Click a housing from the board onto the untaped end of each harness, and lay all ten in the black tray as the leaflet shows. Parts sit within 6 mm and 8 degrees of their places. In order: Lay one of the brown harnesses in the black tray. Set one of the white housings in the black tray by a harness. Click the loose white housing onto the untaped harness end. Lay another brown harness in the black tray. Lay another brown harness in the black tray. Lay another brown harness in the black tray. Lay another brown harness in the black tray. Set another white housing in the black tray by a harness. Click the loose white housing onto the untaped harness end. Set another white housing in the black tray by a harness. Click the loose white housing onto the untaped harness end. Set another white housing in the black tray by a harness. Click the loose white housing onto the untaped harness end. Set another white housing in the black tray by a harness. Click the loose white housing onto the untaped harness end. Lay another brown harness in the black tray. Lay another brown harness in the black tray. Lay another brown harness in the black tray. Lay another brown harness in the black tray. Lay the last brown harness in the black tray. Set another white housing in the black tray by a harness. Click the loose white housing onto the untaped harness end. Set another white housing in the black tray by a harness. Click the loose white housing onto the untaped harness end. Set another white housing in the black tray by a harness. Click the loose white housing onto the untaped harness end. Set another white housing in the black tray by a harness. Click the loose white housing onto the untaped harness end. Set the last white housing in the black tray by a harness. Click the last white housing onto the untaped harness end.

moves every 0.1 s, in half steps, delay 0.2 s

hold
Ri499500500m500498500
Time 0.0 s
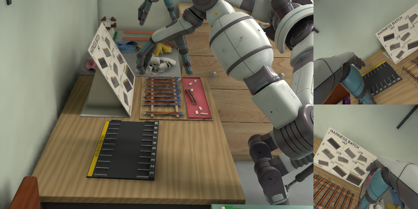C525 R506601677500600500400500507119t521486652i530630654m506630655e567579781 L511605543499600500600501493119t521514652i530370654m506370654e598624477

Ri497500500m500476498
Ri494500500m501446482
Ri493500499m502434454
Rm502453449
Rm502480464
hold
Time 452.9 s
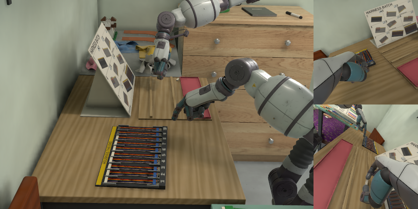C525 R510660660498600495473495404010t524536633i526578635m509555581e615571719 L539653550501597526600499497000t544404617i540364650m507450581e649637464

R473500391500496503500e455534467
R473502391500496503500e451534465
R469498393499496504500e448536460
R467500393499496504500
R463498395499496504500
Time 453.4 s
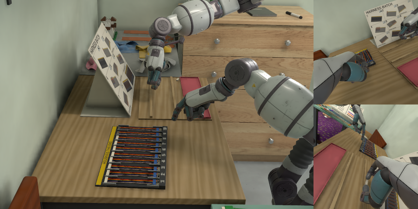C525 R503660632496600496477495403010t524536633i526578635m509555581e604581710 L538653550501597526600499497000t544404617i540364650m507450581e648637464

R460500395500496503500
R456500397500496503500
R453500398500496503500
R449498400499496504500e435524434
R448500401499496504500
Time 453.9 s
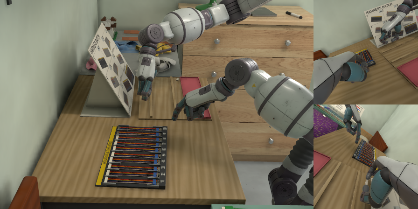C525 R493660605494600496480494402010t524536633i526578635m509555581e589591696 L538653550502597526600499497000t544404617i540364650m507450581e648637464

R444500406501496506500
R442500405502496504500
R440498405502496504500
R440500405499496504500
R445510411
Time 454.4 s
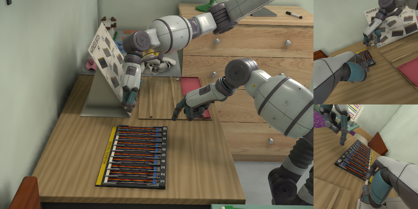C525 R478660579491600496484494401010t524536633i526578635m509555581e572597676 L538653550501597526600499497000t544404617i540364650m507450581e648638464

R450516421499498504500
R468524450
R484528478e488502470
R495524496500500503500e497502490
R497514500
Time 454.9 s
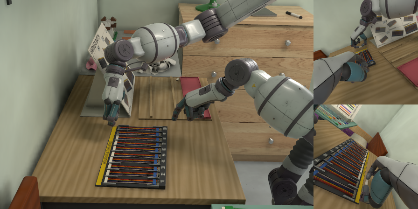C525 R465663558490599495487494401010t524536633i526578635m509555581e559599655 L538654550502597526600499497000t544404617i540364650m507450581e648638464

R500510500
hold
hold
R500502500 L500500500
R502502501
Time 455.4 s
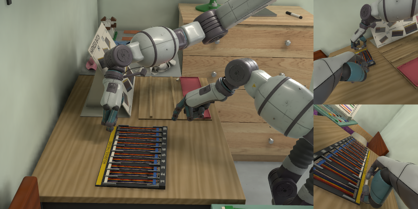C525 R464667557489599495488494401010t524536633i526578635m509555581e559600653 L538653550501597526600499497000t544404617i540364650m507450581e649637464

hold
R500502500
R503510500
R507520501500502500500
R506522502
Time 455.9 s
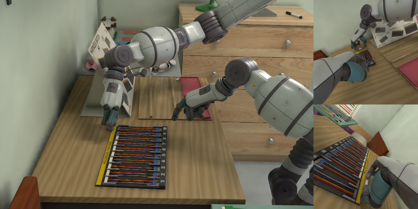C525 R464667557489599495487494401010t524536633i526578635m509555581e559600653 L538653550502597526600499497000t544404617i540364650m507450581e648637464

R503520502
R500514500
R501510498
hold
hold
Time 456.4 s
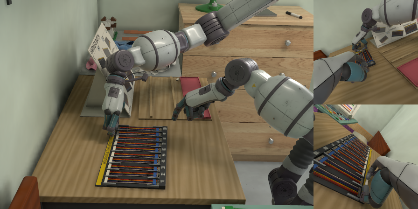C525 R465672557489599495487494401010t524536633i526578635m509555581e560602653 L538653550502597526600499497000t544404617i540364650m507450581e648637464

Rt500502500i500498500
Rt501500500i500499500
Rt500499500i500501500
hold
Rt500498500i500502499
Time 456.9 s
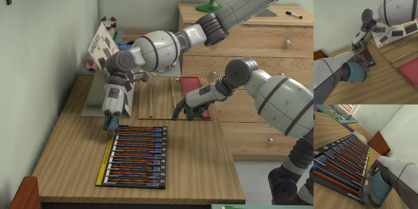C525 R465672557489599495487494401010t524536633i526578635m509555581e560602653 L538653550502597526600499497000t544404617i540364650m507450581e648637464

Rt501498500
Rt501497500i500502500
hold
hold
Rt500499501
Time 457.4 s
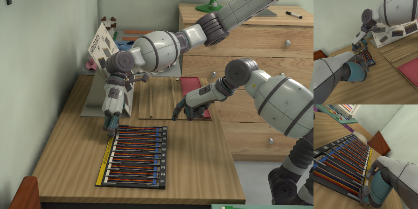C525 R465672557489599495487494401014t524533632i526581635m509555581e560602653 L538653550502597526600499497000t544404617i540364650m507450581e648637464

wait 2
R500488500 L482508501
R500478500500502500500t500498500i499502500 L459518501
R500478500501512498500t500495500i499507500m500499504 L435528503
R502490501500524497500t500494500i499509500m500500507 L426536504499502502500
R504496501501542496500t500496500m500500508 L445536503
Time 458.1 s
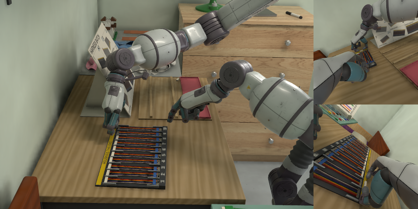C525 R465669557488599496485494401018t524531633i526582635m509555581e560601653 L533656550502597526600499497000t544404617i540364650m507450581e646638465

R506498502501556496500m500500507 L472532501
R508496499501564496500 L491522498
R510498500498568496500m500500503 L498512499
R508498499498570496500 L498506499
R507500501498570496500 L497504500
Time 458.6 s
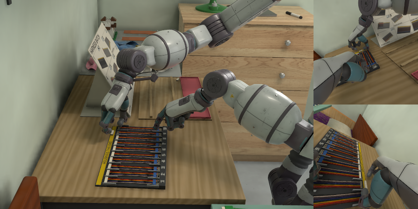C525 R467668558493600500444496417026t524526633i525590635m509554592e565604658 L523663551502597525600499496000t544404617i540364650m507450581e638639467

R506500502500570497500
R508500503500570497500
R507500501500568497500
R507500501500562497500
R506500499500546500500e515524458
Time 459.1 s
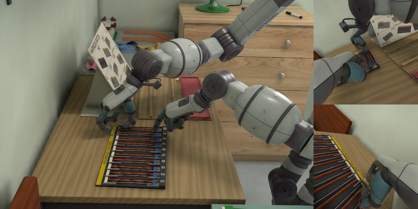C525 R469668559498600500406498466026t524526633i525591635m509554593e576617651 L523664551501597525600500496000t544404617i540364650m507450581e638639467

R502500501502528501500
R500502503503516500500
R502502501501510498500
R501500498
hold
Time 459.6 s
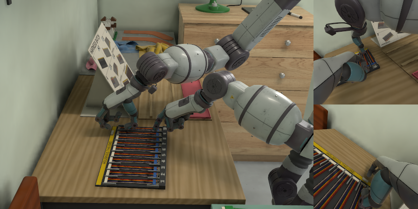C525 R470668559499600500400499497026t524526633i525591635m509554593e580623642 L523664551501597525600500496000t544404617i540364650m507450581e639639467

hold
R499500502
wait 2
R497504500501502493500 L500516503
R494510501500502487500 L502530504
R494514501500502487500 L504538501
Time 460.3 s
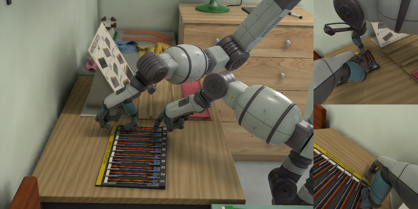C525 R470668559499600500400499498026t524526633i525591635m509554593e580623641 L523664551501597525600500496000t544404617i540364650m507450581e639639467

R499518502500502490500 L507536498
R501512498 L514538495
R500506500500500497500 L516542495
L511536496i496506503
Li495507503
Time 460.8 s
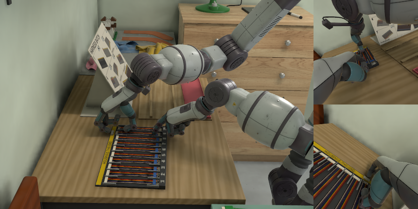C525 R470671559508600500400508499026t524526633i525591635m509554593e578622638 L524670551498596526600503496000t544404617i543357647m507450581e643639467

L503524500497500488500i494510505
Li493512506
Li492515507
Li492516508
R494500501 Li492518508
